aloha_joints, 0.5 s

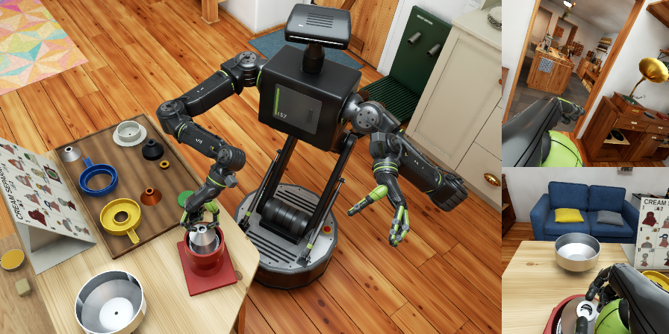R joints 83 20 -76 97 38 -97 124, 586 -30 958, 36 35 -87, 70 -71 0, 13, tips 18 27 107, 17 66 108, 7 45 65, -10 43 58, -22 41 52. L joints 32 69 3 143 29 -96 120, 446 369 1141, 89 -20 -41, -30 -93 -20, 96, tips 15 12 123, 21 -106 124, 4 -106 125, -13 -107 122, -28 -104 102. Torso joints 338. Base. Camera 1061 377 1965, -57 -31 -76, -52 85 3
[0.566, 1.198, 0.046, 2.488, 0.513, -1.683, 2.086, 1.00, 0.015, 0.012, 0.123, 0.021, -0.106, 0.124, 0.004, -0.106, 0.125, -0.013, -0.107, 0.122, -0.028, -0.104, 0.102, 1.443, 0.344, -1.331, 1.692, 0.659, -1.685, 2.158, 0.14, 0.018, 0.027, 0.107, 0.017, 0.066, 0.108, 0.007, 0.045, 0.065, -0.010, 0.043, 0.058, -0.022, 0.041, 0.052, 0.338, 0.000, 0.000, 0.000]

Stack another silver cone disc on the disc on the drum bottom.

[0.566, 1.197, 0.046, 2.488, 0.513, -1.683, 2.086, 1.00, 0.015, 0.012, 0.123, 0.021, -0.106, 0.124, 0.004, -0.106, 0.125, -0.013, -0.107, 0.122, -0.028, -0.104, 0.102, 1.428, 0.342, -1.345, 1.698, 0.633, -1.680, 2.169, 0.00, 0.017, 0.029, 0.105, 0.018, 0.061, 0.106, 0.007, 0.044, 0.064, -0.010, 0.043, 0.058, -0.021, 0.041, 0.052, 0.338, 0.000, 0.000, 0.000]
